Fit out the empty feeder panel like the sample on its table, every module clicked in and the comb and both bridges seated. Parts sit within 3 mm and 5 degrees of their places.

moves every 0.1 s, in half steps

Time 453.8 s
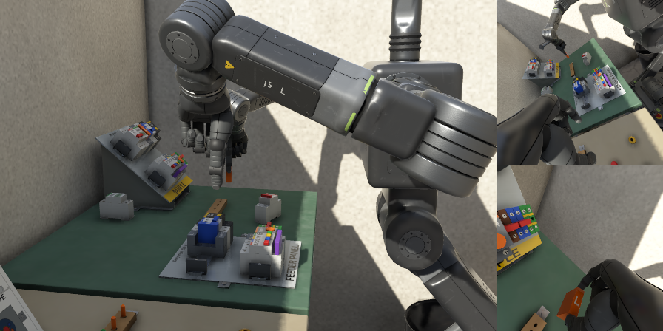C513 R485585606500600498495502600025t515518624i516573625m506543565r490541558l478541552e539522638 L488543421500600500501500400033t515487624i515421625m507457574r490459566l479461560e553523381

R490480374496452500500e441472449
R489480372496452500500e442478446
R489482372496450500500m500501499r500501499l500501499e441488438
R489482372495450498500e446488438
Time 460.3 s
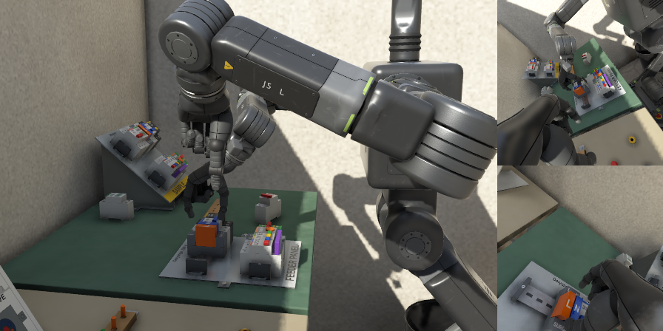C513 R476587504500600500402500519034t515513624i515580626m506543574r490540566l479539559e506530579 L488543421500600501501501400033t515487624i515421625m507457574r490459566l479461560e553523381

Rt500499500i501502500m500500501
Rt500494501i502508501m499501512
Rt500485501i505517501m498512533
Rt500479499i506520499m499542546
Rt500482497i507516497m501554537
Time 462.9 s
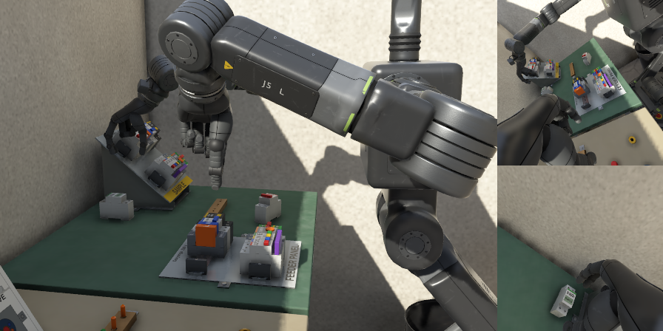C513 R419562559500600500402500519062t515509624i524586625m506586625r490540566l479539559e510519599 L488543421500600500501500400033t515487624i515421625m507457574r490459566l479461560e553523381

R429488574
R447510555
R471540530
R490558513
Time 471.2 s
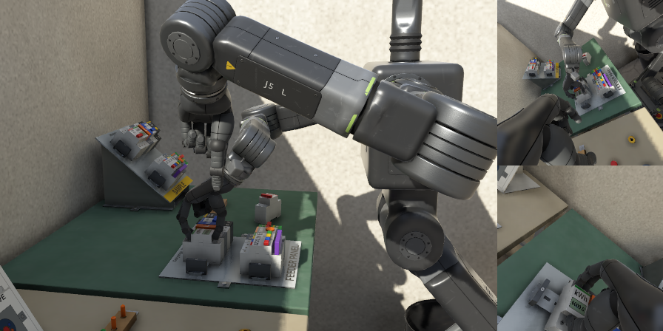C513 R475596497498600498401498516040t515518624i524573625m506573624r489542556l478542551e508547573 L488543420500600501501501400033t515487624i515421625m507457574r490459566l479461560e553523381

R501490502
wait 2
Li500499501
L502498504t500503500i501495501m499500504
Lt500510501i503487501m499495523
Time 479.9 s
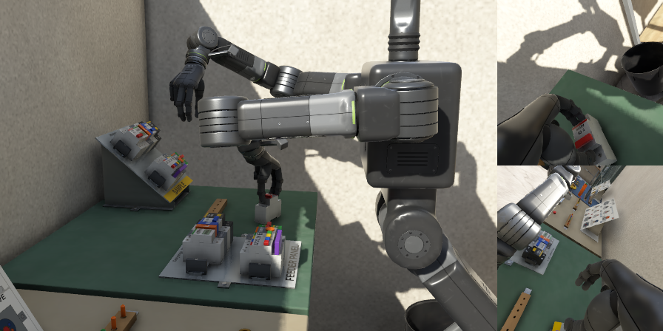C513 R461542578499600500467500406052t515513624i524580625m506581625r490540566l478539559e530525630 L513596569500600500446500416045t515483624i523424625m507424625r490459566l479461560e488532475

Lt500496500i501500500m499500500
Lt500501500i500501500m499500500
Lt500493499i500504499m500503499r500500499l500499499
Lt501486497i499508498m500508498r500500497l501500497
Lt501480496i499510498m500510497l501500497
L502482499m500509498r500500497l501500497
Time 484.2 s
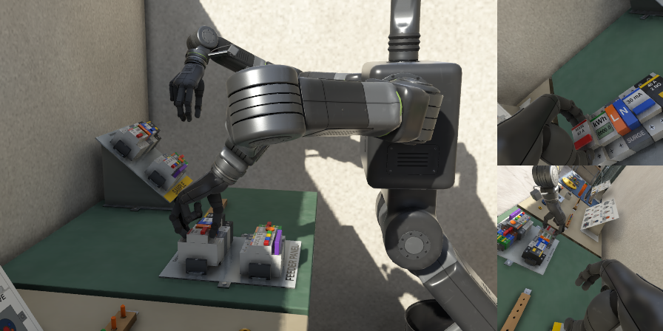C513 R461542577500600500467500406052t515513624i524580625m506581625r490540566l478539559e530525630 L474591488500600499599500485040t515481624i524426625m506426625r490457556l478458551e505517410

hold
L503496501
hold
hold
L502500499503500501500
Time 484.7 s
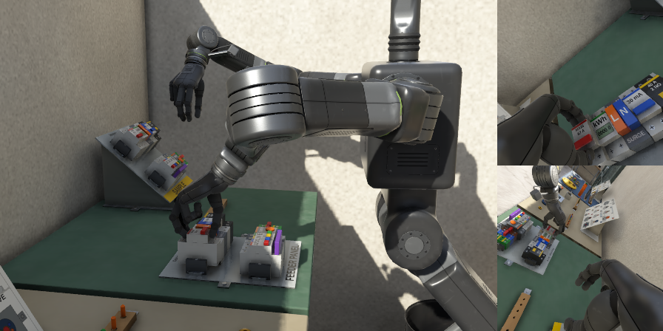C513 R461542577500600500467500406052t515513624i524580625m506581625r490540566l478539559e530525630 L474591488499600499599500485040t515481624i524426625m506426625r490457556l478458551e505517410

L502504499
L502508499501502502500
L502512499
L502520499
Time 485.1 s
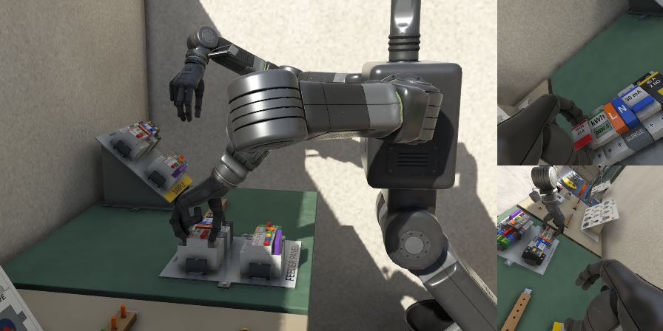C513 R461542577500600500467500406052t515513624i524580625m506581625r490540566l478539559e530525630 L474594488499600500599501484040t515481624i524426625m506426625r490457556l478458551e505519409

L502526499e493508509
L502528499e493510509
L504538498
L504536498
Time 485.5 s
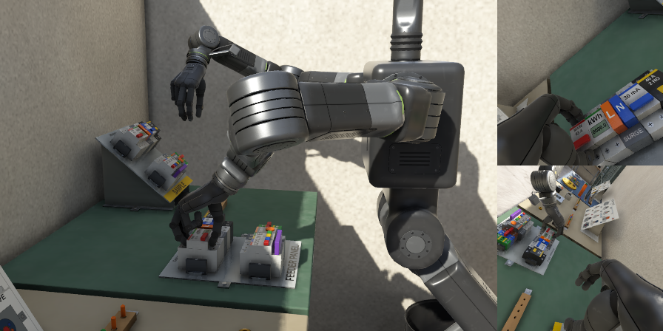C513 R462542577499600500467500406052t515513624i524580625m506581625r490540566l478539559e530525630 L474596489497600501599503484040t514482624i523427625m506427624r490457556l478458551e505520410

hold
hold
hold
hold
L504522498
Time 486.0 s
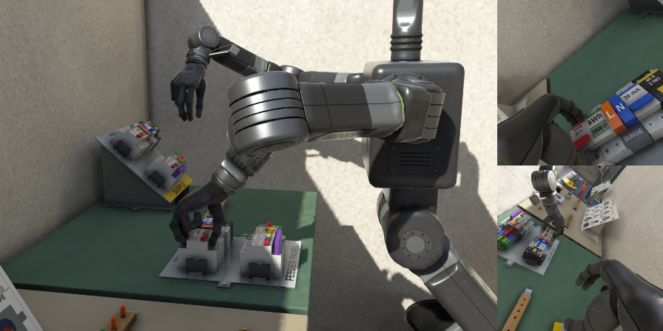C513 R462542577499600500467500406052t515513624i524580625m506581625r490540566l478539559e530525630 L473596489498600501599502484040t514482624i523427625m506427624r490457556l478458551e504520410

L504512498
L502500499500500500500
L503492501
L503490501
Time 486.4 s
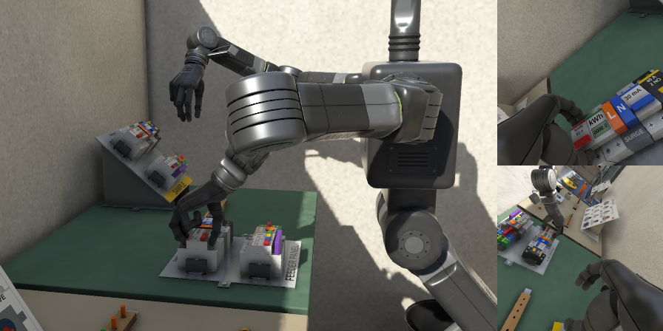C513 R461542577500600500467500406052t515513624i524580625m506581625r490540566l478539559e530525630 L473595488499600501599501485040t515482624i523427625m506427625r490457556l478458551e505520410

hold
hold
L501498502t501485497i499507499m500507498
L501500502t500495499i500503499m500502499
Lt500501500i500499500m500499500
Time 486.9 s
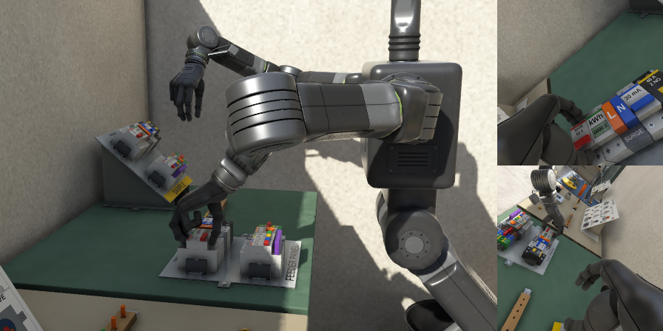C513 R461542577499600500467500406052t515513624i524580625m506581625r490540566l478539559e530525630 L473596488498600501599502484041t515482624i523427625m506426625r490457556l478458551e505520410

L503500501t500501500
L503500501t500501500i500498500m500498500
L503496501t501502500i500497500m500497500
L502474499t501504500i500495500m500495500r500501501l500501501
L501448493r500503503e513470486
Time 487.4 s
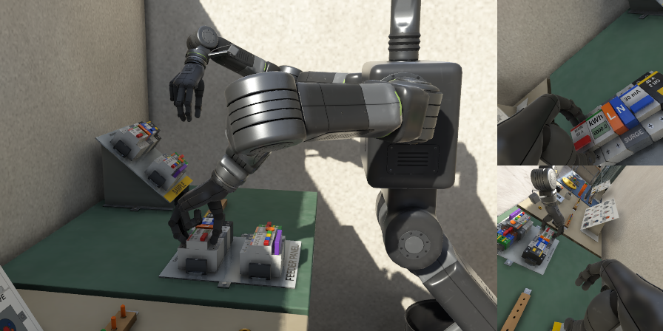C513 R461542577500600500467500406052t515513624i524580625m506581625r490540566l478539559e530525630 L473594489498600501599502484048t515486624i523423625m506422625r490458556l478459551e505519410

L498436470t500501500r500502506l501502505e533464464
L494434444m500499500l501501504e558472443
Re500496500 L488444416i500499500r500500503e582488426
L484454396499500498500r500500502l500500502e597502422
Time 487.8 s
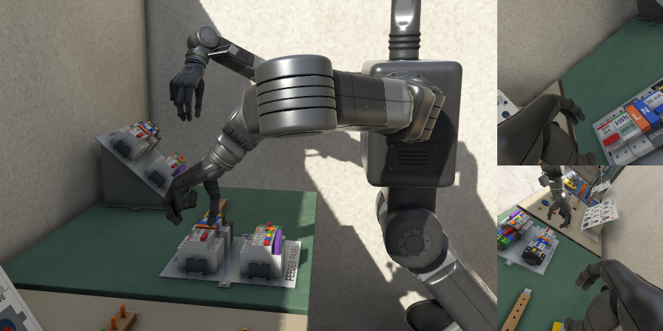C513 R461542577499600500467500406052t515513624i524580625m506581625r490540566l478539559e531524630 L472581478498600501599502484052t515487624i523420625m506420625r490460562l479460555e516513399

L484460390r500500502e602518428
L482458390r500500502l500500502e601526440
L483460388499500498500r500500502l500500502e598530450
L484460390r500500502
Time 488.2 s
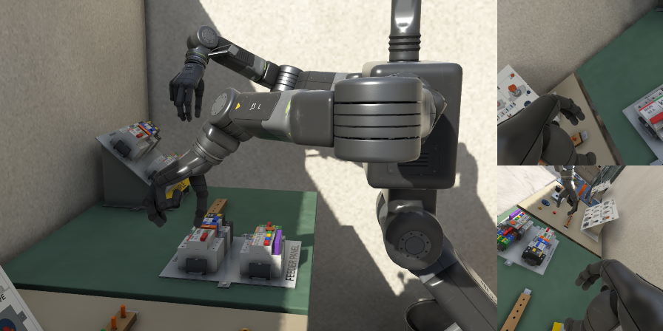C513 R461542577499600500467500406052t515513624i524580625m506581625r490540566l478539559e530524630 L468573454499600501599501484052t515487624i523420625m506420625r490460564l478460558e538518385

L484458390r500500502l500500502
L483460394
L486464406
L488472427
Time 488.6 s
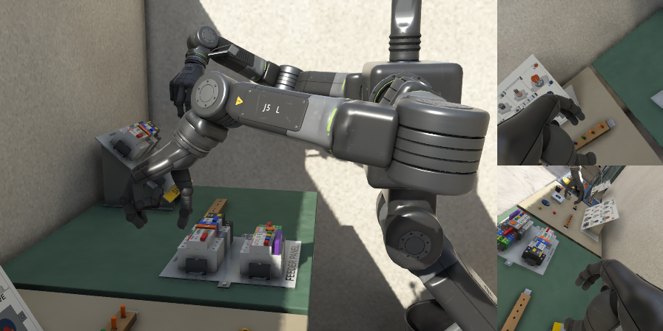C513 R461542577499600500467500406052t515513624i524580625m506581625r490540566l478539559e530524630 L464565432500600501599500484052t515487624i523420625m506420625r490460566l478460559e551524381

L495482458497500499500
L499492487
hold
hold
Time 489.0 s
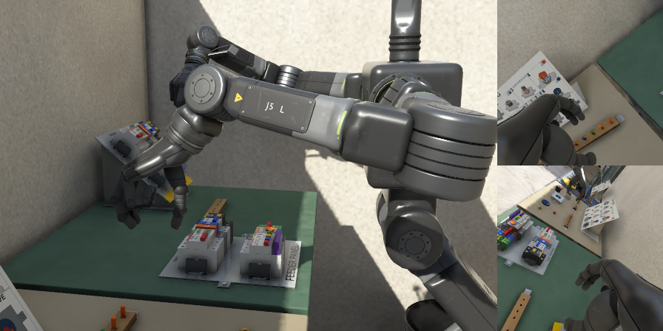C513 R461542577500600500467500406052t515513624i524580625m506581625r490540566l478539559e530524630 L463563427500600500599500484052t515487624i523420625m506420625r490460566l478460560e553525381

hold
hold
hold
hold
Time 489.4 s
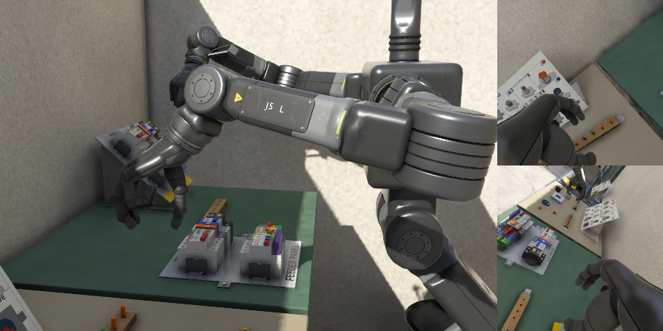C513 R461542577500600500467500406052t515513624i524580625m506581625r490540566l478539559e530524630 L463563427500600500599500484052t515487624i523420625m506420625r490460566l478460560e553525381

hold
hold
hold
hold
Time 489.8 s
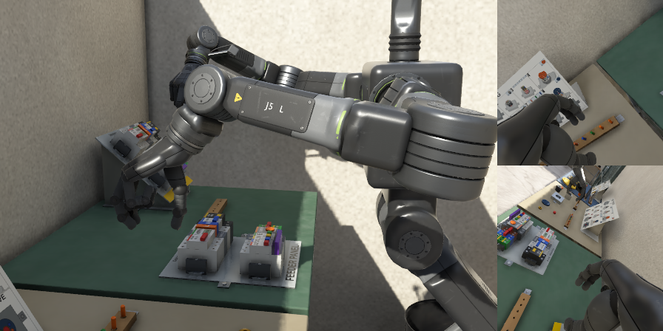C513 R461542577499600500467500406052t515513624i524580625m506581625r490540566l478539559e530524630 L463563427500600500599500484052t515487624i523420625m506420625r490460566l478460560e553525381

done
